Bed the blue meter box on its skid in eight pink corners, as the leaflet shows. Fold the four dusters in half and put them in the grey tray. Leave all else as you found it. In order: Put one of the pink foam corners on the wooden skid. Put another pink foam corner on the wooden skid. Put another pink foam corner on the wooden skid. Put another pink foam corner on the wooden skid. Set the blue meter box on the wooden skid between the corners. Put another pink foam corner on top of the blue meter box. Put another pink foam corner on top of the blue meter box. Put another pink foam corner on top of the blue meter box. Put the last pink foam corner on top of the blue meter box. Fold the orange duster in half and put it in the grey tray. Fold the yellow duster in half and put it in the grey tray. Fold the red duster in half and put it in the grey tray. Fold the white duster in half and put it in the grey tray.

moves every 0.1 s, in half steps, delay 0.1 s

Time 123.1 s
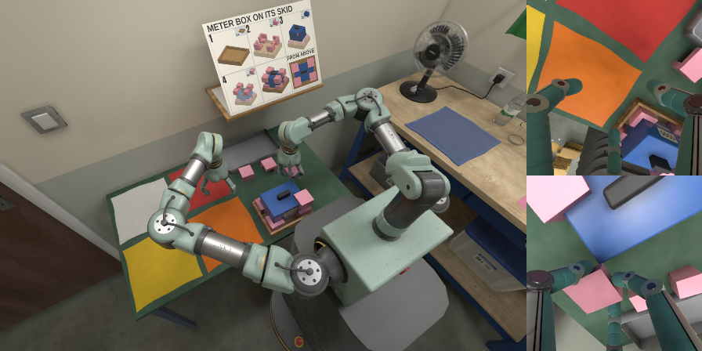C554 R526709407501600499414501551039t500461646i504503646m466520646e591635429 L459700386501600500501500600089t500553646i546474647m455474647e441648318

R493502459
R496502471
R499500484
hold
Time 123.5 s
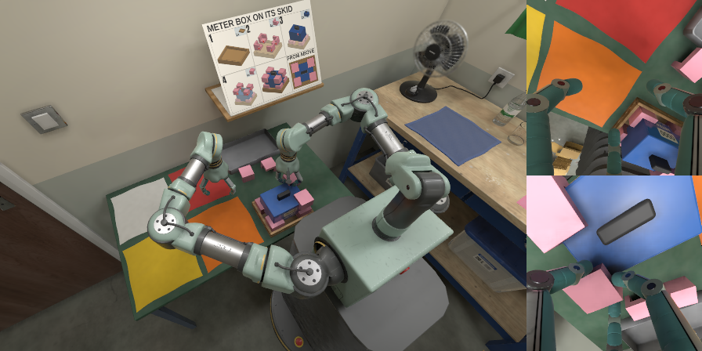C554 R524710401501600499414501551039t500461646i504503646m466520646e587634427 L459700386501600500501500600089t500553646i546474647m455474647e441648318

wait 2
R503498499
R502500496
R503502495
R502502492e497512501
R502502492e497512501
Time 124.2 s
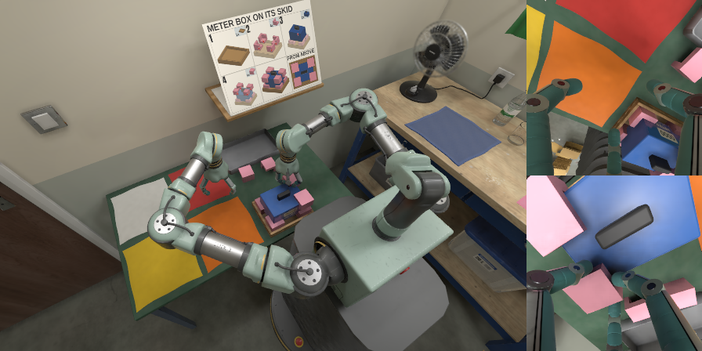C554 R524710400501600499414501551039t500461646i504503646m466520646e587635427 L459700386501600500501500600089t500553646i546474647m455474647e441648318

R502504492e496510500
R502502492502500501500e496506500
R502504492
R502504492
